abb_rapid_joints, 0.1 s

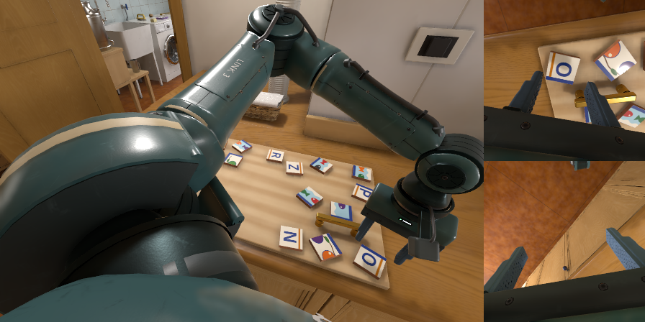R joints 136 69 -94 121 -54 114 -121, 291 -287 1223, 0 0 -100, 0 100 0, 110. L joints 109 33 -115 113 99 -70 94, 399 113 981, 0 -1 -100, -32 95 0, 59. Torso joints 432. Base. Head 60 41. Camera 72 73 1368, 38 65 -66, 86 -50 0
T_ROB_R: MoveAbsJ [136.0,69.1,-93.6,121.2,-53.5,113.8,-120.5], vmax, fine, tool0;
T_ROB_R: g_MoveTo 110.0;
T_ROB_L: MoveAbsJ [108.7,33.2,-115.2,113.3,99.4,-70.5,93.8], vmax, fine, tool0;
T_ROB_L: g_MoveTo 58.8;
Set_torso [432.4];
Set_base [0.0,0.0,0.0];
Set_head [59.8,41.2];

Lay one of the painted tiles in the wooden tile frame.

T_ROB_R: MoveAbsJ [136.0,69.0,-93.7,121.2,-53.5,113.7,-120.5], vmax, fine, tool0;
T_ROB_L: MoveAbsJ [107.5,32.8,-115.8,113.2,98.1,-69.5,94.2], vmax, fine, tool0;
Set_base [-0.2,0.1,0.0];
Set_head [59.6,41.2];
